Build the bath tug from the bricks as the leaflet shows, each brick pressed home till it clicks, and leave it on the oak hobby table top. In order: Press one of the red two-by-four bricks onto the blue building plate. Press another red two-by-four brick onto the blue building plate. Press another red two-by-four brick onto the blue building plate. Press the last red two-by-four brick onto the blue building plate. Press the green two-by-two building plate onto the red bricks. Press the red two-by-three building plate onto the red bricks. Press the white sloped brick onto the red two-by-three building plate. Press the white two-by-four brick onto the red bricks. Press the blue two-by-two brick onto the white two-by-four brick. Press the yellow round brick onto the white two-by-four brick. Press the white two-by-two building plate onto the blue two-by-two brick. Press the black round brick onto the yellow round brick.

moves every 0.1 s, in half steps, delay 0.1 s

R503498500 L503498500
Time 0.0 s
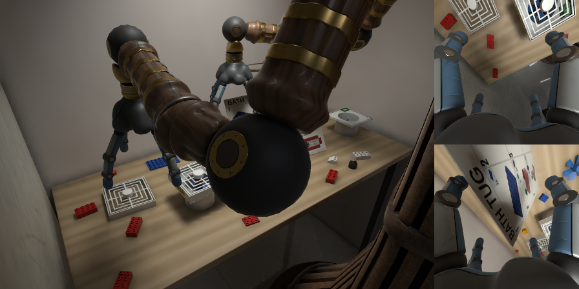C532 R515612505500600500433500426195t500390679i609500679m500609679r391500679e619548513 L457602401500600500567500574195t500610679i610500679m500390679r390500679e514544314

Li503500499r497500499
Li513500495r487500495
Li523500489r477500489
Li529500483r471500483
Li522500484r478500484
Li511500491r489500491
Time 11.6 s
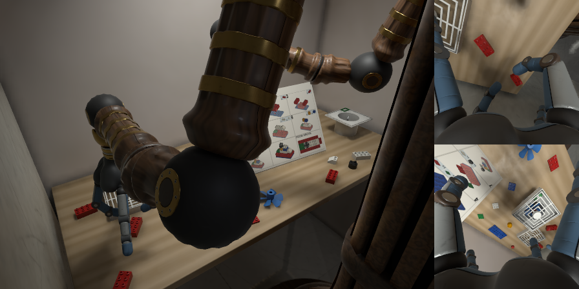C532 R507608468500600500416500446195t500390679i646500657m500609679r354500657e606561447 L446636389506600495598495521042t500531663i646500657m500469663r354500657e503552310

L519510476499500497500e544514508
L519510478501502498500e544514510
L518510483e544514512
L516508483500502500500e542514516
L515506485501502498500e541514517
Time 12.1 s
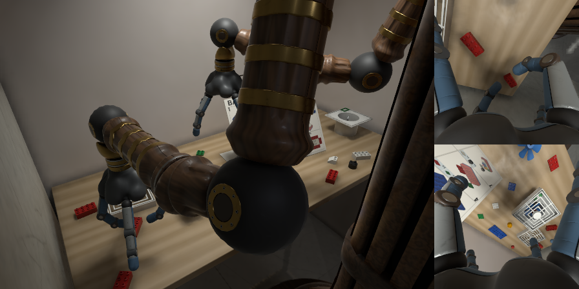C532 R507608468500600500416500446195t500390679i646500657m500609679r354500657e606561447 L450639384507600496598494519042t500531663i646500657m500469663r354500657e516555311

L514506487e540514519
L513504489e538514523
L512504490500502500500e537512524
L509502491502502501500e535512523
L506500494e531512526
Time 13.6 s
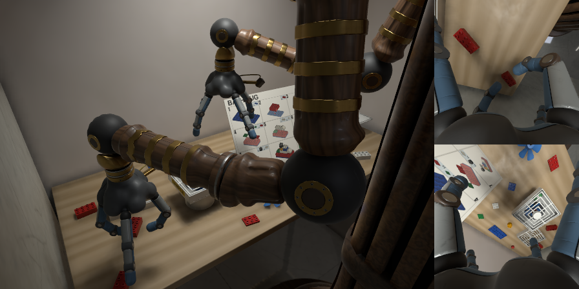C532 R507608468500600500416500446195t500390679i646500657m500609679r354500657e606561447 L450640378505600500599495515042t500531663i646500657m500469663r354500657e538563330

L491492495501500503500e507506524
L489492494e504506522
L491492495498502504500e503504520
L491492495e504504518
L490492493501500503500e502504517
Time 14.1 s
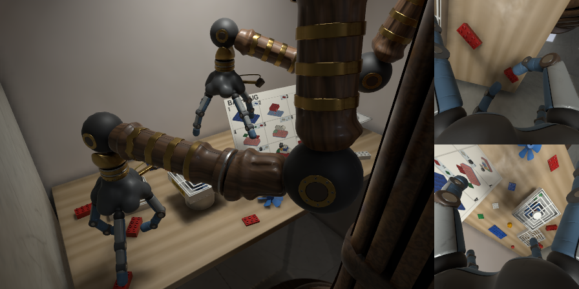C532 R507608468500600500416500446195t500390679i646500657m500609679r354500657e606561447 L446638377503600500599498514042t500531663i646500657m500469663r354500657e540564335

L491492495501500503500e502502517
L493494496e500502516
L494494494e500502513
L494494494499500502500e499502511
L496494495e500502509
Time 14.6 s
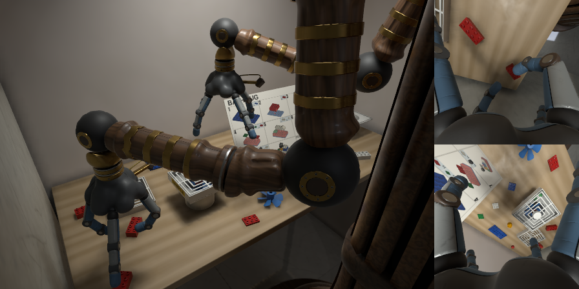C532 R506608468500600500416500446195t500390679i646500657m500609679r354500657e606561447 L444637376501600500599499514042t500531663i646500657m500469663r354500657e541564339

L497496496e501502507
L499496497e499502506
L498496499e500502504
Le498500504
hold
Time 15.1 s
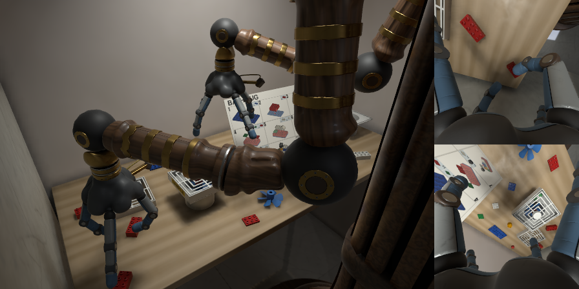C532 R507608468500600500416500446195t500390679i646500657m500609679r354500657e606561447 L443636375501600500599499514042t500531663i646500657m500469663r354500657e540565340

L503498499
hold
L503498499501502503500
R504498497t500504500m500496500 L502500496
R512498490t500510500m500491500 L500504487500504500500
R527498478t500512500m500489500 L498516470500510500500
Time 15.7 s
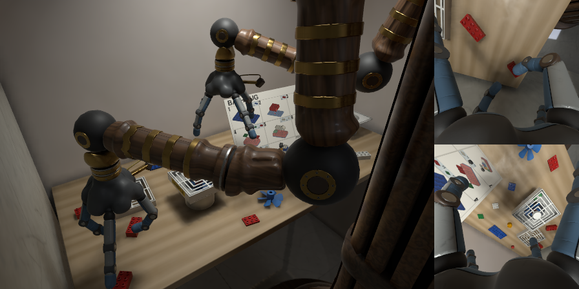C532 R507608467500600500416500446189t500396679i646500657m500604679r354500657e607561446 L442637374500600500599500512042t500531663i646500657m500469663r354500657e541564339

R555500461t500510500m500489500 L495534445500520500500
R582500449t500507500m500489500 L494548431500524500500
R603498451t500505500m500489500 L495552441501520503500
R615500467t500505500m500489500 L498548462501514503500
R619506489t500506500m500489500 L500532484
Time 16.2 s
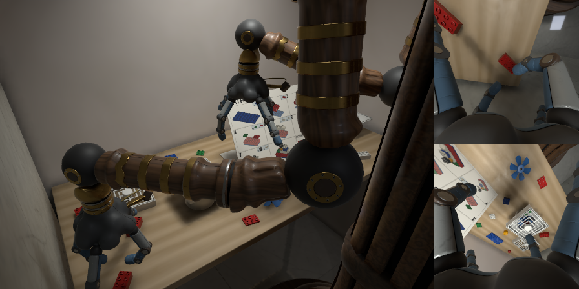C532 R530608456499600500416499446158t500409679i646500657m500587679r354500657e625566423 L440649360500600501600500494042t500531663i646500657m500469663r354500657e541564337

R617514510t500507500m500489500 L501516498
R609528529t500508500m500489500
R592536536t500508500m500489500
R562528529t500508500m500489500 L503498499
R532516517t500508500m500488500
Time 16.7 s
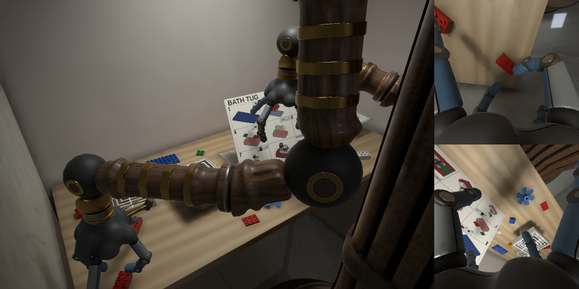C532 R555614462499600499416499446129t500421679i646500657m500570679r354500657e638564402 L440652360500600500600500494042t500531663i646500657m500469663r354500657e541564338

R512508507t500508500m500488500
Rt500508500m500488500
Rt500510500m500487500
Rt500512500m500487500
Rt500512500m500488496
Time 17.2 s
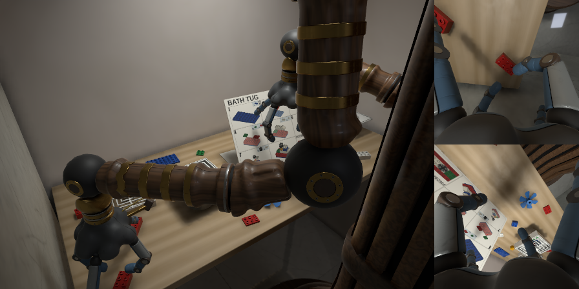C532 R556616463500600500416500446095t500436679i646500657m500551679r354500657e638564402 L440652360500600500600500494042t500531663i646500657m500469663r354500657e541564338

Rt500513500m500494498
Rt500513500m500496497
Rt500513496
Rt500507497i498500502m500488494r502500502
Rt500501500i501500500m500500499r500500501
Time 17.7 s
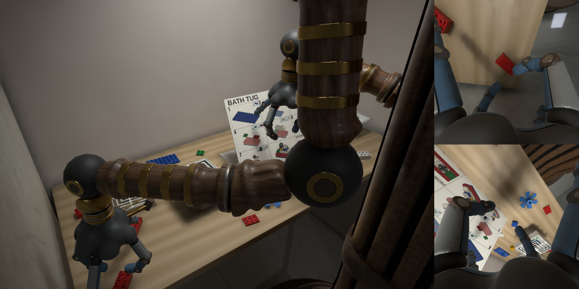C532 R556616463500600500416500446065t500456676i646500658m500540674r354500658e638564402 L440652360500600500600500494042t500531663i646500657m500469663r354500657e541564338

Rt500501498 L503500499
L503504499
Rt500502498 L503514499
Rr499500499 L505530498
Rr498500498 L505540498
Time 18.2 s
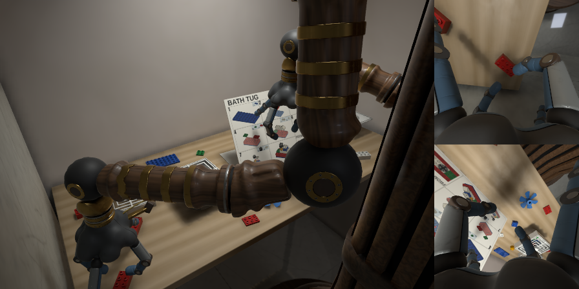C532 R556616463500600500416500446066t500457675i645500659m500543675r356500659e638564402 L441657359500600500600500494042t500531663i646500657m500469663r354500657e540564338

L504542497
L503536499t500494500m500505500
L503522499t500489500m500511500
L503508499t500488500m500512500
Lt500499499m500503498
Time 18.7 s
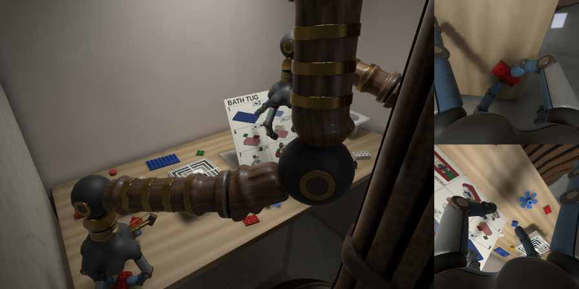C532 R556616463500600500416500446065t500458675i645500659m500543675r356500659e638564402 L441664359500600500600500494025t500522663i646500657m500477664r354500657e539565340

Lt500496497i497500503m500507495r503500503
Li496500504m500506496r504500504
hold
Lt500495497i497500502m500507496r503500502
Lt500494496i499500501m500508495r501500501
